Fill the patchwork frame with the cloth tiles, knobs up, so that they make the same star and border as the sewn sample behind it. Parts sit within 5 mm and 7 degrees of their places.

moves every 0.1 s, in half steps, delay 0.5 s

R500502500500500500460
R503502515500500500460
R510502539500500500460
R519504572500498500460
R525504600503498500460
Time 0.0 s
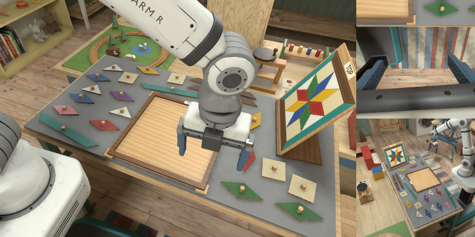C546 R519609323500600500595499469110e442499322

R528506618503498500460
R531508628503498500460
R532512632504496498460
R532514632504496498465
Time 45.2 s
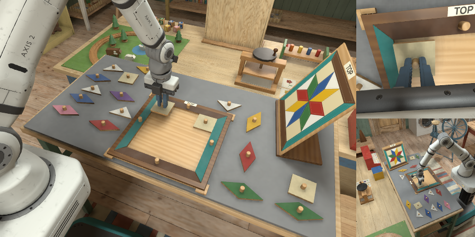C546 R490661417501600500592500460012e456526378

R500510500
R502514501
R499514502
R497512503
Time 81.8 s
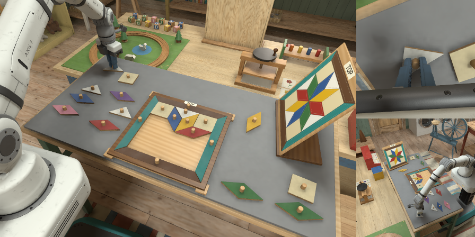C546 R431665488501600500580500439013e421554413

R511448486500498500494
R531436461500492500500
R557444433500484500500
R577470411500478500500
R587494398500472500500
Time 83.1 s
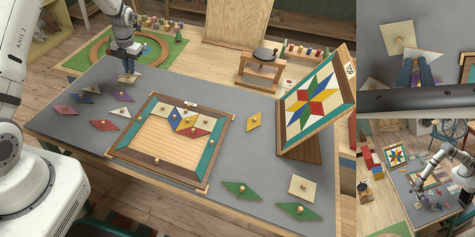C546 R459652455500600501595500470012e436529393

R591502394500456500500
R591502394498456499500
R590502392498458499500
R590502392498460499500
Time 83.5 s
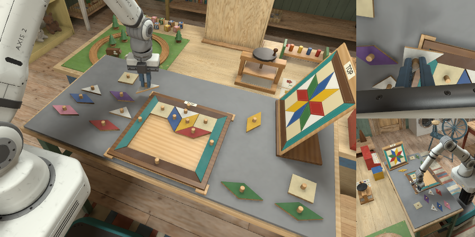C546 R478652433500600501600500499012e446523383

R591502394498462499500
R590502395498466499500
R589504397498470499500
R580514408500474500500
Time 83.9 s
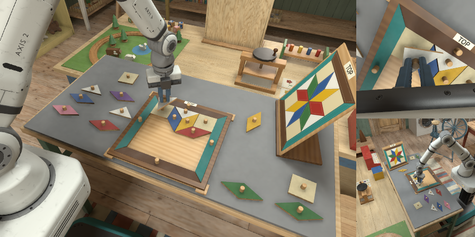C546 R498652409500600501595500533012e457521371

R562530427500480500500
R541542453498488499500
R519542479
R504530495
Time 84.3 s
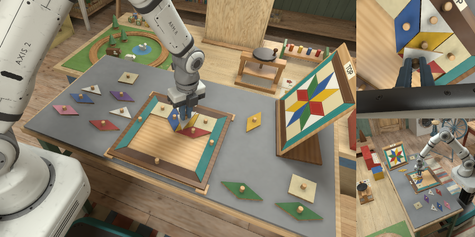C546 R516653388500600500585500553012e467521360

R499516502
hold
R500502500
hold
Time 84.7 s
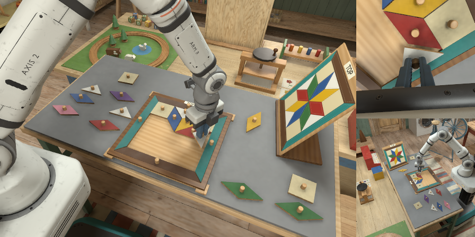C546 R524660379500600500580500560012e475526355

hold
R500504500
R500508500
R500514500
R500516500
R500514503
R503510505
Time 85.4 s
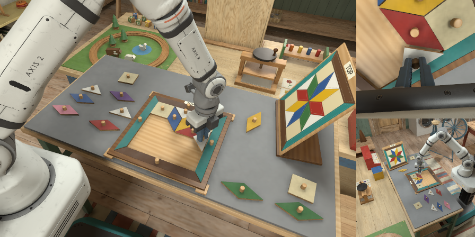C546 R524661379501600500580500559012e476527356

hold
hold
hold
R501500498501500498515
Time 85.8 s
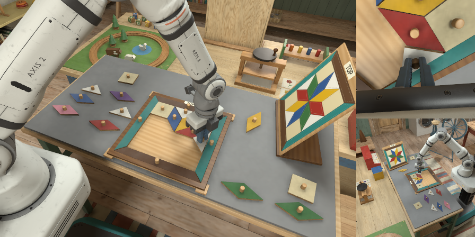C546 R524663379500600500580500559012e477529356

hold
R500498500
R499494502
R500480500
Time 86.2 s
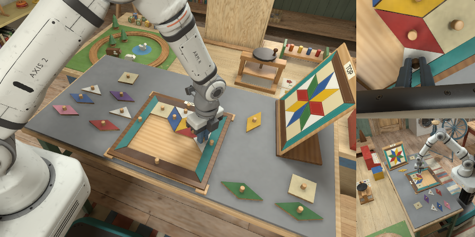C546 R524664380501600500580500559012e477529357

R505468494
R530462470500502500500
R555466444499506502500
R580480420499510502500
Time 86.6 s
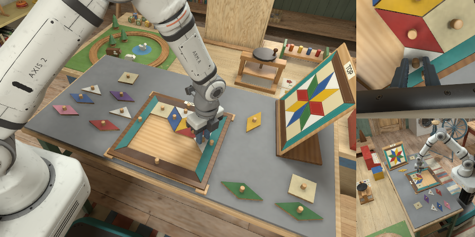C546 R524662380501600500580499559027e477529357

R590494411500512500500
R595502407500514500500
R595504407500514500500
R595502407500516500500
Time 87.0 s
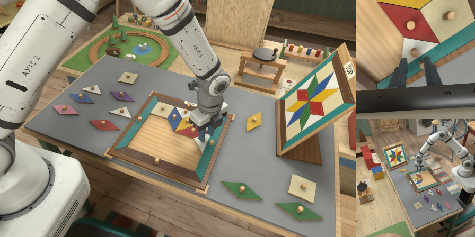C546 R530656374501600500581499558027e476526352

R595502407500516500500
R595502407498516499500
R593504408498514499500
R590502411500514497500
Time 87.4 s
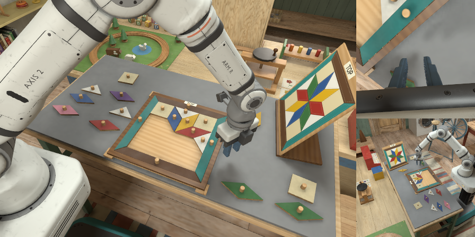C546 R551655354500600500587500549027e485531341

R586502416501512498500
R575506427500510500500
R561510441498506499500
R537516463498504499500
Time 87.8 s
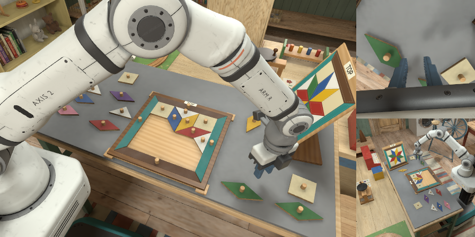C546 R570655335500600500592500539027e494541330

R521518481
R508514493
hold
hold
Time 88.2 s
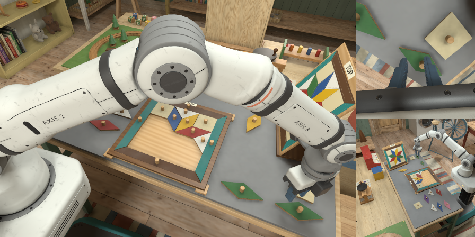C546 R583655322500600500594500534027e501554322

R499516502500500500497
R499528502
R499534502
R500528500500500500497
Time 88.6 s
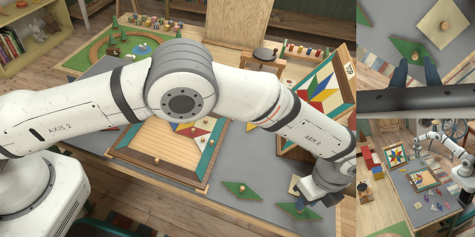C546 R586657319500600500594500533027e503558321

R500522500
R500516500500500500497
R500510500
R500508500500500500497
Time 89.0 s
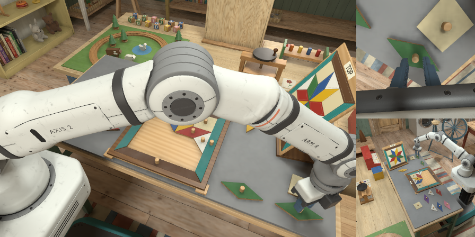C546 R585661319500600500594500533024e503560321

hold
R500502500500500500497
R500500500
R500502500501500498497
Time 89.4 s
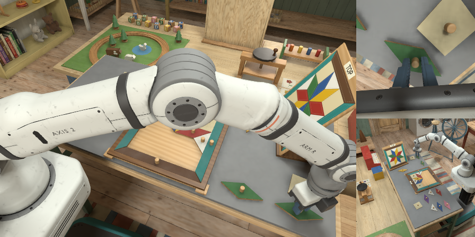C546 R585665319500600500594500533018e504562321

hold
R500502500500500500497
R500490500499500502494
R500472500500500500494
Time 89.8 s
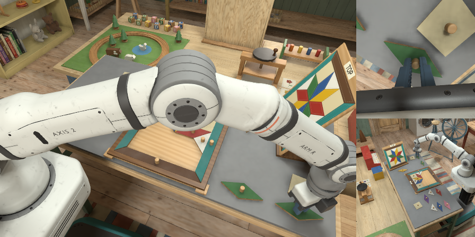C546 R585665319500600500594500533013e504562321

R487450510500502500494
R463436529500504500500
R438442555500506500500
R413468576500508500500
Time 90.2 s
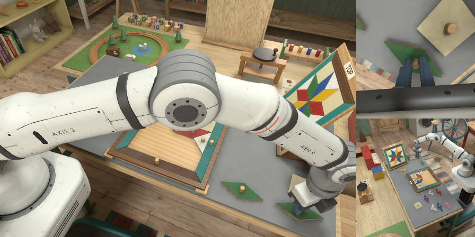C546 R586664319500600500594500533012e504562321

R398492585499510502500
R393502588499512502500
R393502588502514501500
R394502589502516501500
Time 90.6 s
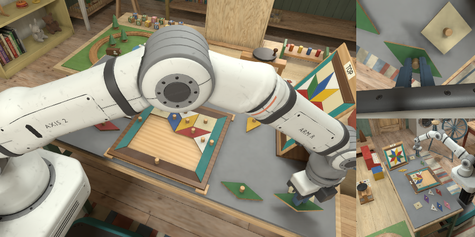C546 R579653325501600500595499531012e499549324

R395502588502516501500
R395502588500516500500
R395502588502516501500
R394502589502516501500
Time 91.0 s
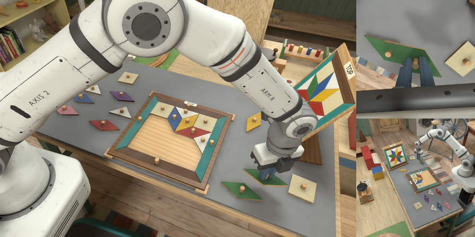C546 R555652345501600500598499521012e488533333

R395502588502516501500
R395502588500516500500
R395502588500516503500
R396502591500516503500
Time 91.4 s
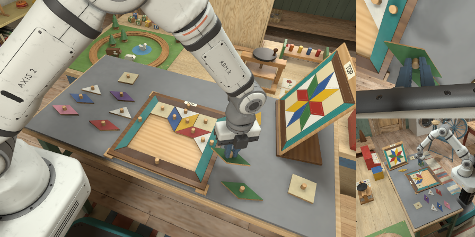C546 R537652361501600500599499512012e478524343

R397502589502514501500
R397504586500512500500
R408514575502510501500
R428530560502506501500
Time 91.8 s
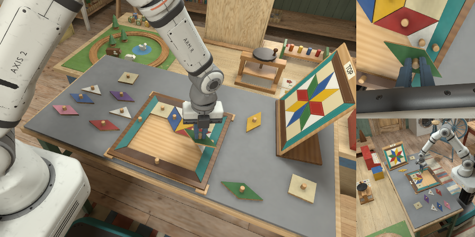C546 R515652379501600500600499500012e468519354

R456540539502504501500
R479540519
R496530505
hold
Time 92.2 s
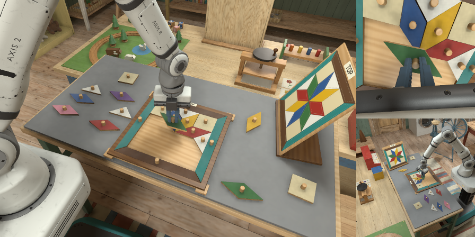C546 R495653396501600500600499491012e457517364

R501506498
R500502500
hold
hold
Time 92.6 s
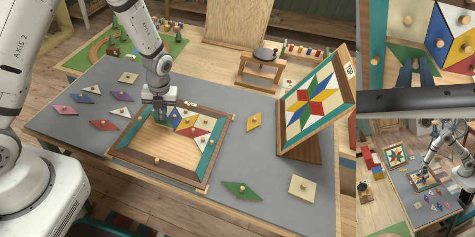C546 R489661401500600501599500489012e458521370

R500504500
R500508500
R500514500
R500516500
R500514503
R502510504
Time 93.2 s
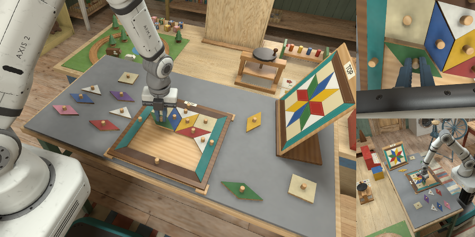C546 R489661401500600501599500489012e458521371

R502506504
hold
hold
hold
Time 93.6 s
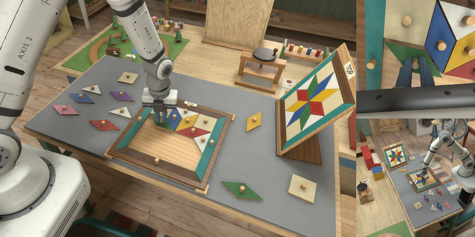C546 R489663401500600501599500490012e459523372

R500500500500500500515
R500498500
R500498500
R500494500
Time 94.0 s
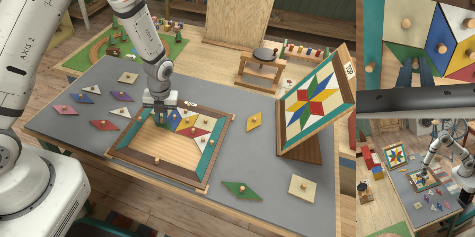C546 R489664402500600501599500490012e459523372

R500480500
R493466505
R464462522500494500500
R432468546500490500500
R404482564498486499500
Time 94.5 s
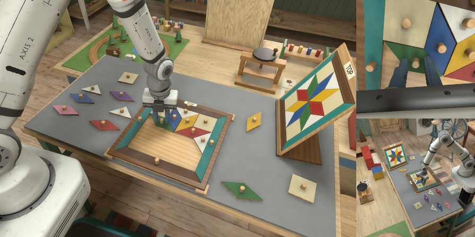C546 R489663402500600501599500490027e459523372

R391494571500482500500
R388502574500478500500
R388502574502478501500
R388502574500478503500
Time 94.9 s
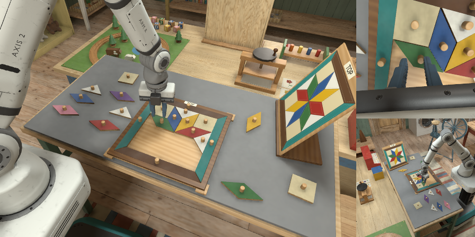C546 R483656406501600501600499493027e452518371

R388502574500476503500
R387502576500476500500
R387502576500476500500
R391502574502480501500
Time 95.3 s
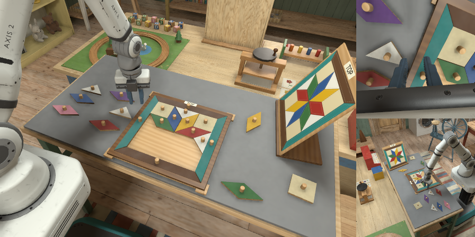C546 R460655421501600500600499507027e438517379

R398504569500482503500
R411506559502486501500
R427510549502490501500
R455516530502494501500
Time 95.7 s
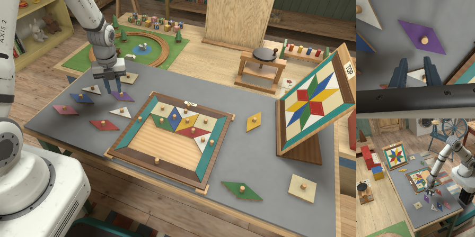C546 R435655438501600500597499525027e425519387

R477518515
R492514507
hold
hold
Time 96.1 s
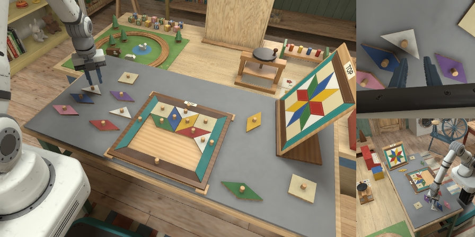C546 R419655449501600501594499533027e414523393

R501502498
hold
hold
R498514499500500500497
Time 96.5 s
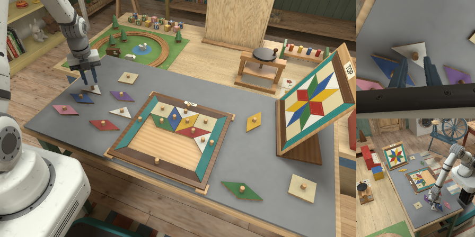C546 R416658451500600501594499534027e413526395

R498528499
R498534499
R500528500500500500497
R500520500
R500516500500500500497
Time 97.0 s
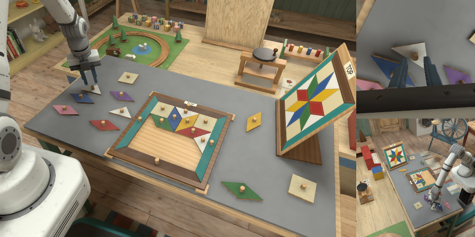C546 R416659451500600501594500534027e413526396

R500512500
R500508500500500500497
hold
R500502500500500500497
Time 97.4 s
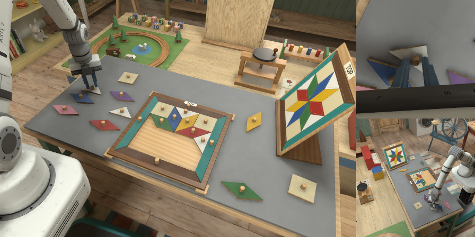C546 R416664451500600501594500534021e413529399

hold
R500502500500500500497
hold
R500492500500500500494
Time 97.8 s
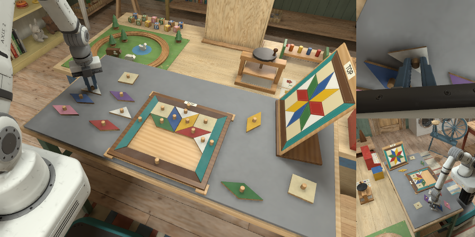C546 R416665451500600501594500534013e413530399

R500472500500500500494
R512452489500506500494
R533436472500516500500
R560444448500534500500
R585468430500554500500
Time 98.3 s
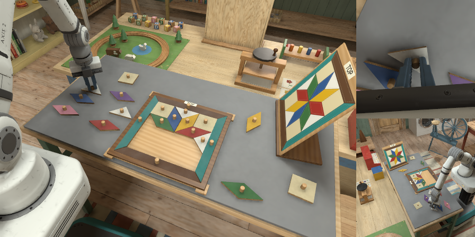C546 R416664451500600501594500534012e413530399

R598492417500570500500
R602502415498582499500
R598502417498586499500
R597502419498588499500
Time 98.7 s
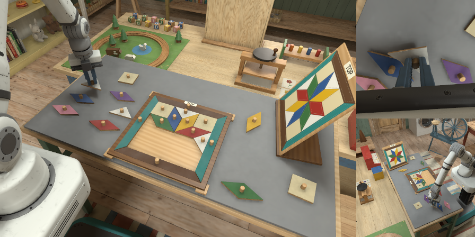C546 R422653446500600501597500523012e416521391

R597502419500588500500
R598502417500588500500
R598502417500584500500
R598506417498576499500
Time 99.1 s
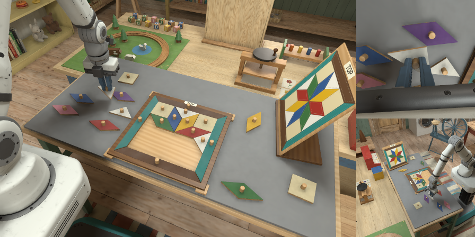C546 R444652427500600501593500462012e427516382

R588516427498562499500
R568530444498544499500
R543540466498528499500
R520540485
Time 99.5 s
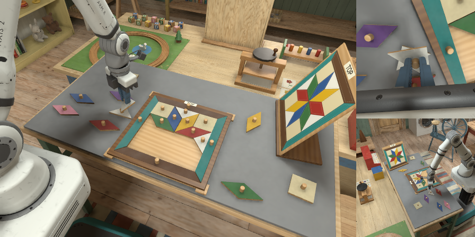C546 R464652410500600501555501416012e439513373

R505530497
hold
R500506500
hold
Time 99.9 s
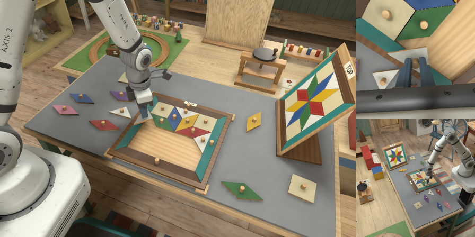C546 R476658400500600500528500404012e450516370

hold
R500506500
R500508500
R500512500
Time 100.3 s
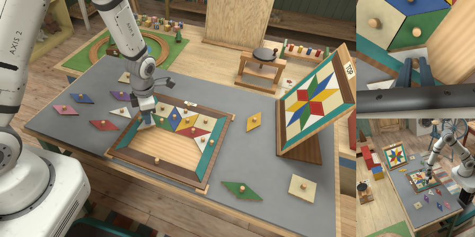C546 R477661400501600500529500404012e452518372

R500514500
R500514503
R499510504
R499506504
R499504502
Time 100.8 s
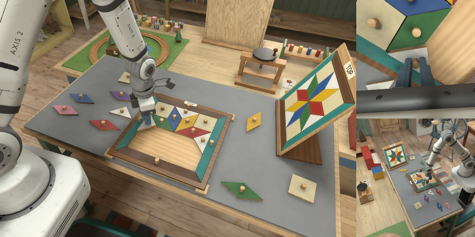C546 R477662400501600500529500404012e452519372

hold
hold
hold
R500500500500500500515
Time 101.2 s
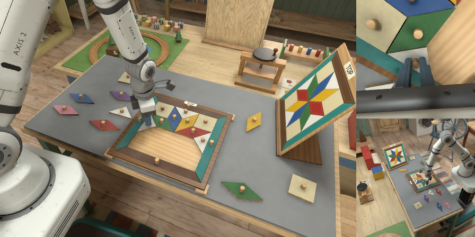C546 R477664400501600500529500404012e453520374

hold
R500498500
R500494500
R500482500
R493472499500498500500
R467464499500486500500
